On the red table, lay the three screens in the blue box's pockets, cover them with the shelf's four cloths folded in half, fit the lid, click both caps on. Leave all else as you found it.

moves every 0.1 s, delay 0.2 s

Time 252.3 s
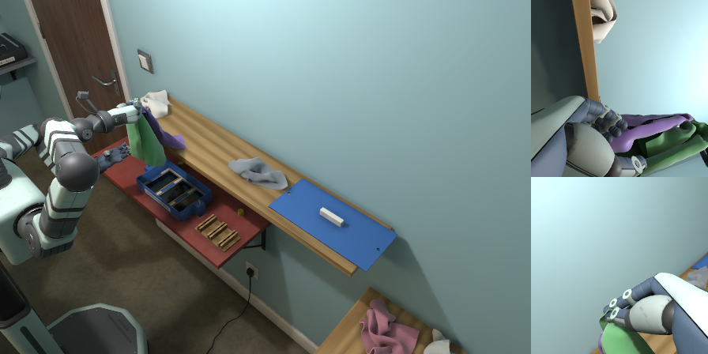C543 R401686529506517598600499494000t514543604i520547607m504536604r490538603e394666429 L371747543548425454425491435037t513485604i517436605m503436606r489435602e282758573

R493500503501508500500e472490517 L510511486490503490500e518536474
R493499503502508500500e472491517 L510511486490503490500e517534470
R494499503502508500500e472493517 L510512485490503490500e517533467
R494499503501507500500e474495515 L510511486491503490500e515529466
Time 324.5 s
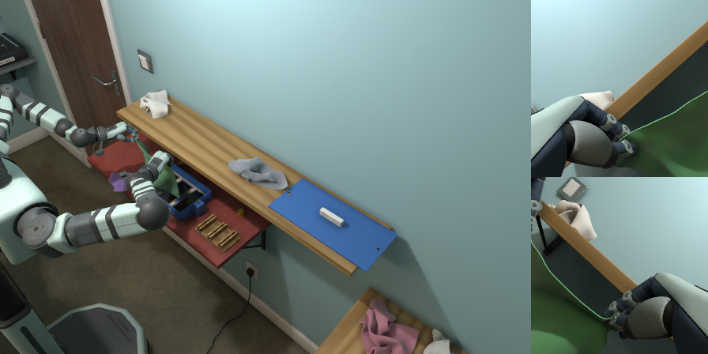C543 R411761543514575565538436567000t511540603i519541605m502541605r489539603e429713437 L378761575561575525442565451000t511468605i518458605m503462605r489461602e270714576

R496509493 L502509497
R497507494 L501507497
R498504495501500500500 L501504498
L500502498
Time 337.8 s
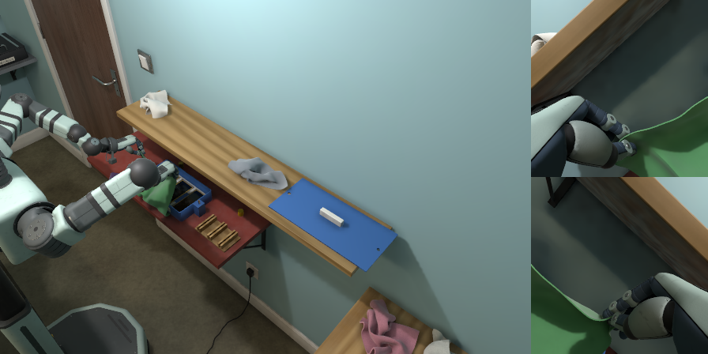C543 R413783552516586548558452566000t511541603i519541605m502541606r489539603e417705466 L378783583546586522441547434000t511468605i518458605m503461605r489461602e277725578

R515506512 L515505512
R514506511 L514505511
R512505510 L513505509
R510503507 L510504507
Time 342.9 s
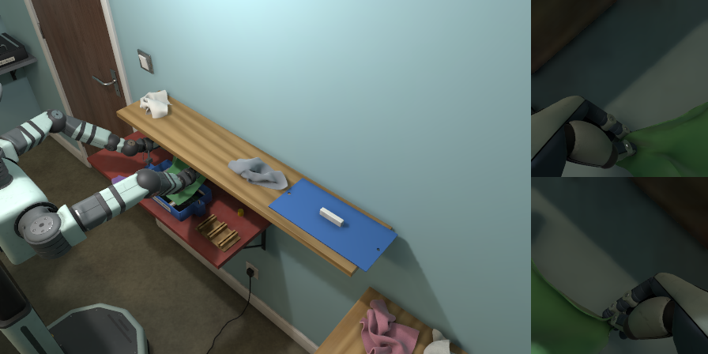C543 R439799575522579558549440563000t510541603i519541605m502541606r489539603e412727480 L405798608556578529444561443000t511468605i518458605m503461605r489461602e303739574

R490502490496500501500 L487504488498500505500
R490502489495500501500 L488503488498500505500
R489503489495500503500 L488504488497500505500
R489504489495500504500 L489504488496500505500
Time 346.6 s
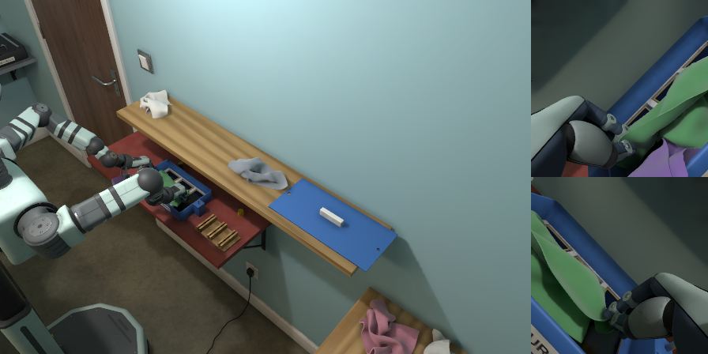C543 R415816551502596528558476578000t510541602i519542605m501541606r489539603e416722475 L380814583528596506430525433000t511467605i518458605m503461606r489461602e290735577

hold
Rt506523487i497482491m503491495r500502500 Lt505470484i497517491m501509494r500498500
Rt504505496i498496497m502501498r500507500 Lt503487494i499503498m500496499r500493500
Rt502484501i499513500m501516501r499519500 Lt501508499i499487501m500482501r499481501
Rt502478502i500518500m500518499r499520500 Lt501516500i500485500m499483500r500480500
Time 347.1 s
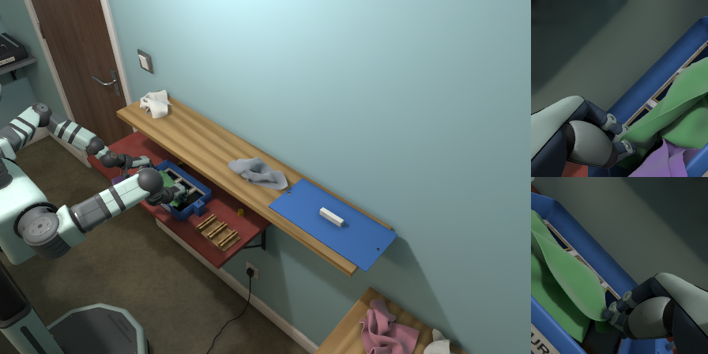C543 R415816551502596528558476578000t511541603i519542605m503542606r489540602e416722475 L380814583528596506430525433000t512467604i519458605m504460606r489461602e291735577

Rt503472503i499517500m500517499r500515500 Lt501519501i499481499m500487499
Rt502483502i499513500r501508500 Lt500512501i500489499m500491499r501492499
Rt500494500i499505500m500503500 Lt500504500m500495499
Ri500501500
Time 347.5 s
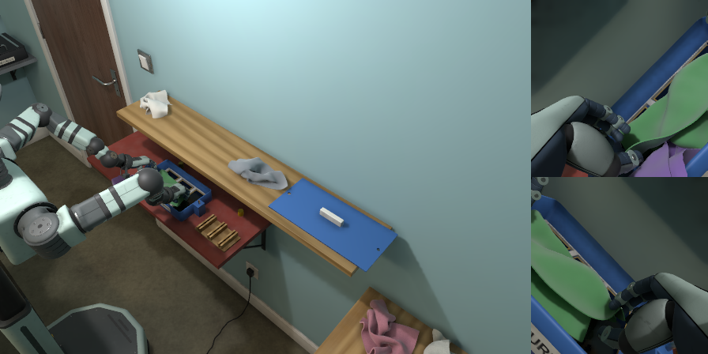C543 R415817551502596528558476578028t513519604i518559605m503561605r489560603e416722475 L380814583528596506430525433027t513482604i518441605m503442606r489441602e291735577

Rm500499500
Rt500501500
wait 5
R500499499501500499500
hold
R499499498 L499499499500500501500
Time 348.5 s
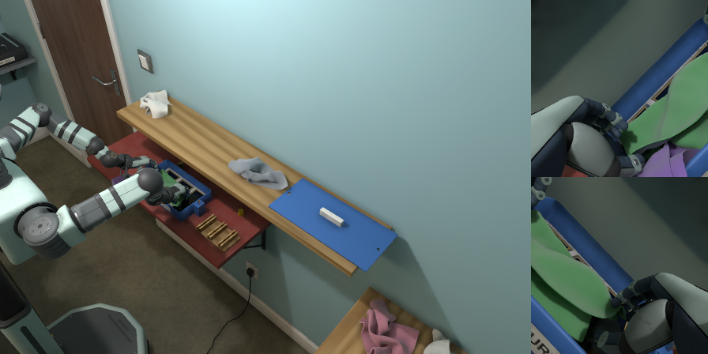C543 R415816551502596528558476578032t513517604i518561605m503562605r489562603e416722475 L380814583528596506430525433032t513483604i518438605m503438605r490438602e291735577

hold
R500498499
R500497499 L500497499
R499495499499500501500 L500495499499500501500
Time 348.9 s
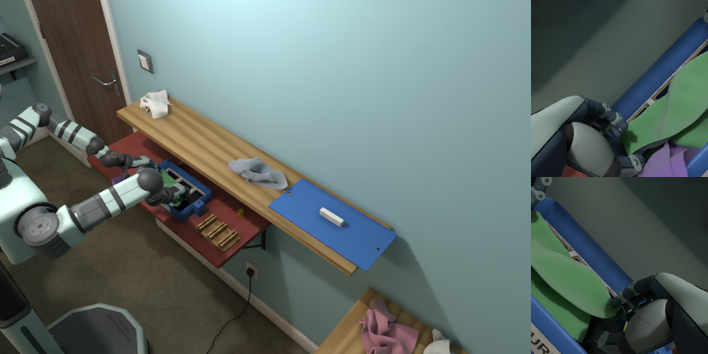C543 R415816551503596529558475577032t513517604i518561605m503562605r489562603e416722475 L380814583528596506430525433032t513483604i518438605m503438605r490438602e291734577

R499493499 L499493499
R499491499498500501500 L498492499498500502500
R499490498498500502500 L498490498498500502500
R499489498498500502500 L499489499498500502500
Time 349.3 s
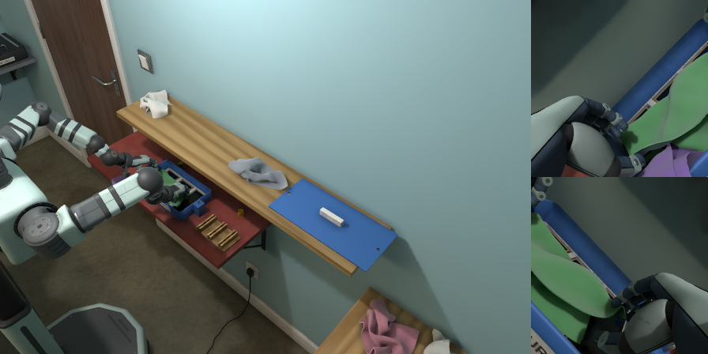C543 R415815551502596528558476578032t513517604i518561605m503562605r489562603e416720474 L380813583527596505430523433032t513483604i518438605m503438605r490438602e290733577

R500487497497500502500 L498487499498500502500
R501483496497500502500 L497484499498500503500
R501480495497500502500 L497481498497501503500e498491501
R501479494497499502500 L497480498497501503500
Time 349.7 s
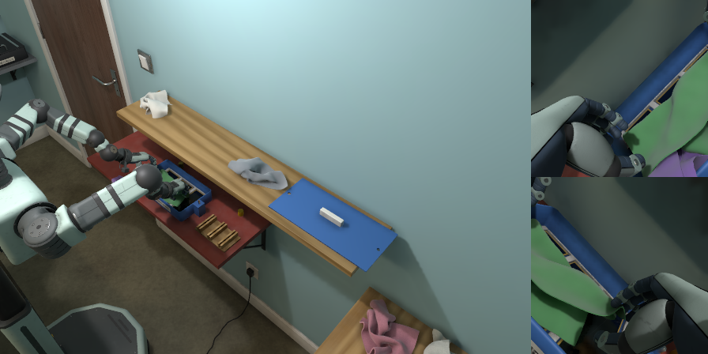C543 R415810551499597524559481579032t513517604i518561605m503562605r489562603e416716473 L379808583524597502429519432033t513483604i518438605m503438605r490438602e290730577

R501480494497499503500 L496482498497501503500
R501481495497499503500 L497483498498501503500
R500486496 L498487499498501503500
R500492497498500501500e501498497 L499492499
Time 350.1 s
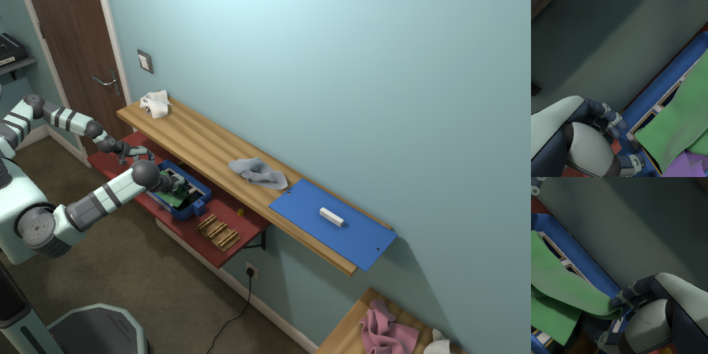C543 R415802549496598520559486580032t513517604i518561605m503562605r489562603e416709470 L378800583520598497428513432033t513483604i518438605m503438605r490438602e288725577

L499496499
R500499499
hold
R499499499
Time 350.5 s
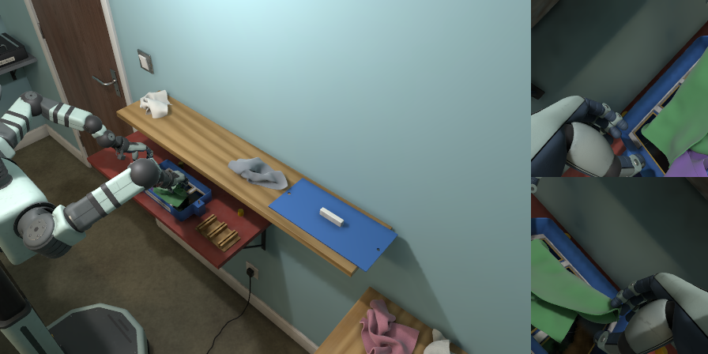C543 R415798548494598517559490580032t513517604i518561605m503562605r489562603e417706468 L377797582517598495427510433033t513483604i518438605m503438605r490438602e288722577

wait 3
L499499499
R500500499 L498499499
R500502499 L495499499
R500504499 L491498499500500501500
R499506499 L486498499
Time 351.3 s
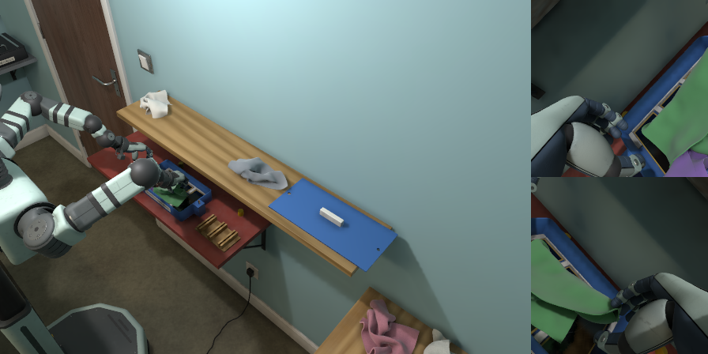C543 R415798548494598517558490581032t513517604i518561605m503562605r489562603e416706468 L377797582517598495427510433033t513483604i518438605m503438605r490438602e288722577

R499507499500500499500 L483498498500500502500
R500508499 L481497499500500502500
R500509500499500500500 L480497499499500502500
R500510499 L480498499499500502500
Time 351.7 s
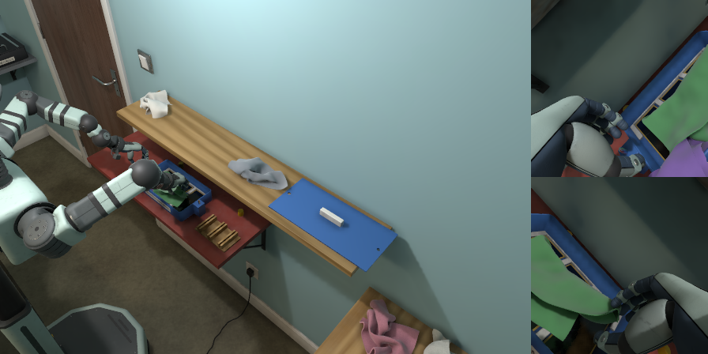C543 R415801548494598517558490581032t513517604i518561605m503562605r489562603e416708469 L372796582515599495427508432033t513483604i518438605m503438605r490438602e283721578

R500510499 L480497499500500502500
R501509499500500499500 L480497498500500502500
R501509499 L480497498499500503500
R500510499 L479497499
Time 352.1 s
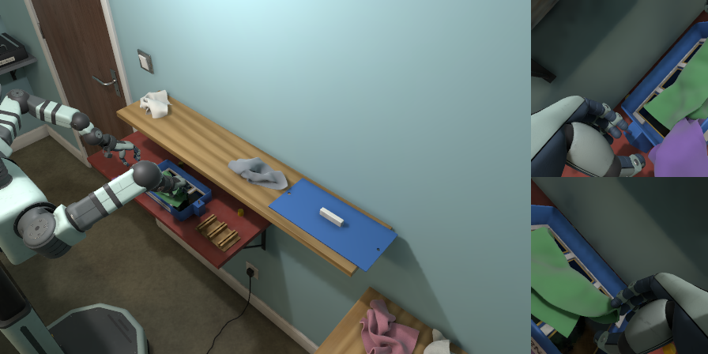C543 R416805548494599515558491581032t513517604i518561605m503562605r489562603e416711470 L363795582513599494427506432033t513483604i518438605m503438605r490438602e276720577

R500509499499500500500 L480498499500500502500
R500509499 L481498498500500502500
R500508499 L483497499500500502500e486503498
R500507499 L486498499499500502500
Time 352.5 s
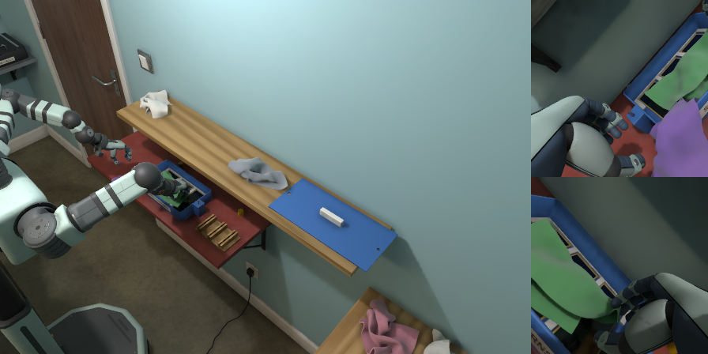C543 R416810548495599515558491581032t513517604i518561605m503562605r489562603e416714472 L354795582509599494426503432033t513483604i518438605m503438605r490438602e268720576

R500505499 L490499498
L494499499
L497499499
hold
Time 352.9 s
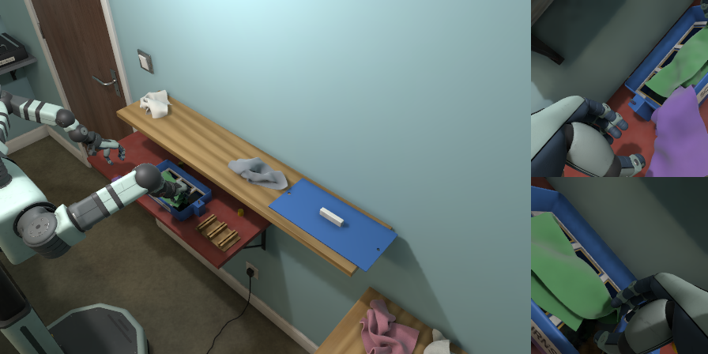C543 R416813548495599514558491581032t513517604i518561605m503562605r489562603e416716473 L348794582507599492426500432033t513483604i518438605m503438605r490438602e262721575

hold
R500500499
hold
Rt504502500i500503500
R500499498t524513498i501515500m500511503r500504500
Rt540531488i503539492m500532501r499519501
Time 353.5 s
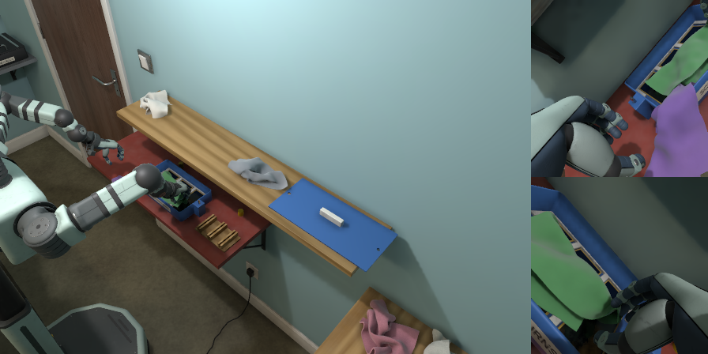C543 R416813548495599514558491581032t513517604i518562605m503562605r489562603e416716473 L347794582507599492426500432033t513483604i518438605m503438605r490438602e261721575

Rt540546474i504547483m500548493r498536496
Rt518553463i503538480m501550482r497546486
Rt494544467i502523483m501532484r497536483
Rt487527479m501515489r498520487
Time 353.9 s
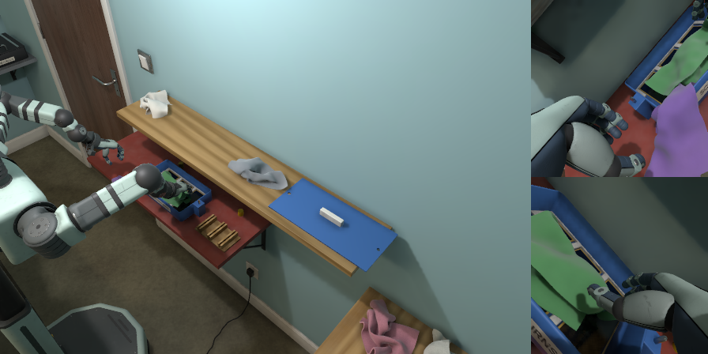C543 R416813548495599514558491581038t558552589i521604596m503601604r488589602e416716473 L347794582507599492426500432033t513483604i518438605m503438605r490438602e261721575

Rt494509492i500501499m500503497
Rt498496503i495481515m499482511r500495504
Rt496483510i492454524m499442512r502462514
Rt486471511i493433518m501419484r505427498
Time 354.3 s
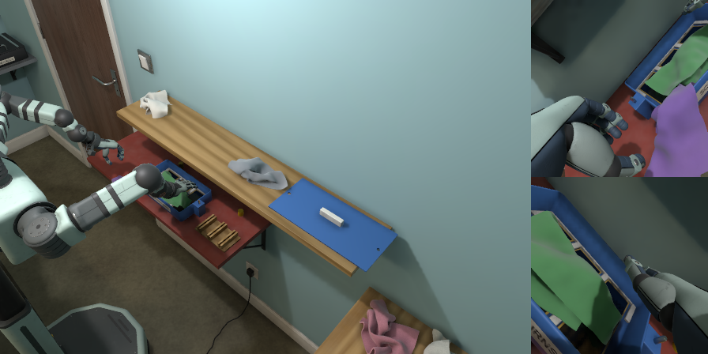C543 R416813548495599514558491581022t550585562i522617585m504623591r486616587e416716473 L347794582507599492426500432033t513483604i518438605m503438605r490438602e261721575

Rt476463503i497443507m502435462r505428467
Rt474467496i500465498m502470462r503457455
Rt483478495i501485497m501494481
Rt490489497i501493498m500499493
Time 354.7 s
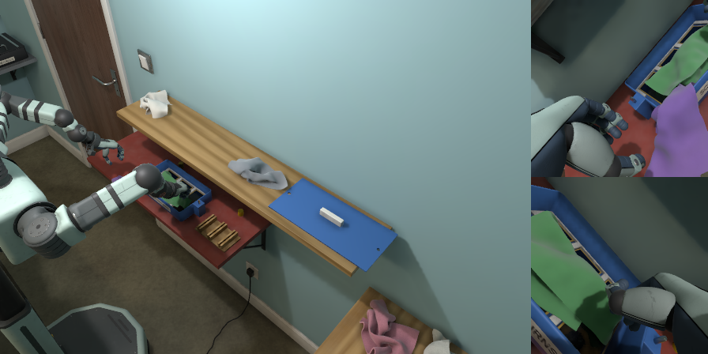C543 R416813548495599514558491581000t532554573i514550607m505539575r491538576e416716473 L347794582507599492426500432033t513483604i518438605m503438605r490438602e261721575

Rt497496498i500497499
Rt498498499i500499500
R499497498
R497493497501499501500
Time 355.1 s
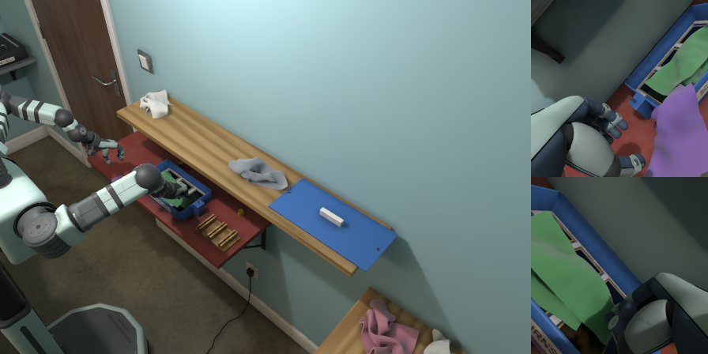C543 R416813548495599514558491581000t519538568i514540604m505536563r491534556e416716473 L347794582507599492426500432033t513483604i518438605m503438605r490438602e261721575

R495488495502499503500
R491484492503500505500
R488482490505501508500
R484483490507500511500
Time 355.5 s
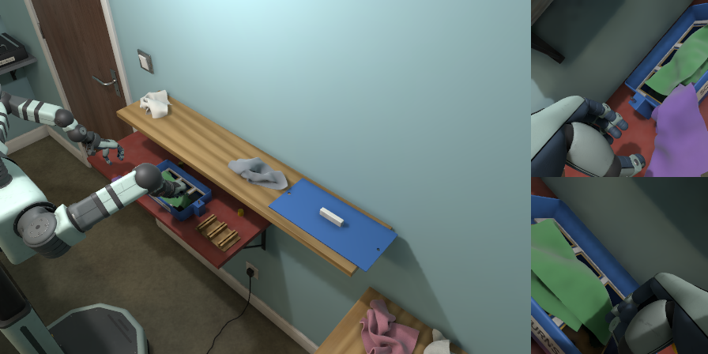C543 R414810547492598516558491581000t518537568i514541605m505536562r491534556e417714471 L347794582507599492426500432033t513483604i518438605m503438605r490438602e261721575

R481487490509500513500
R479492490510501514500
R478495491511501514500e514516477
R478496491511501514500
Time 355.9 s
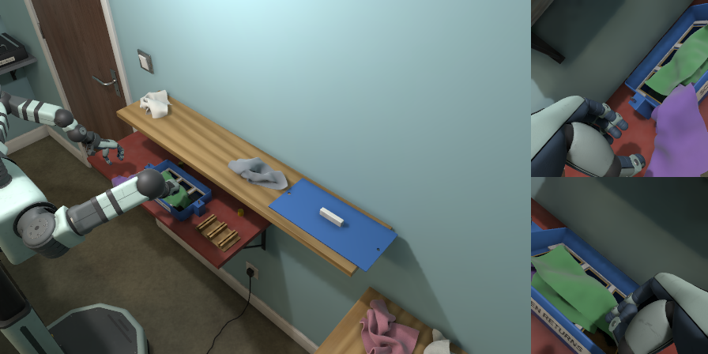C543 R407803544476593527560492580000t518537568i514541605m505536562r491534556e421712463 L347794582507599492426500432033t513483604i518438605m503438605r490438602e261721575

R478497491511501515500
R477497492511501515500
R478497492511502515500
R477497493512503514500
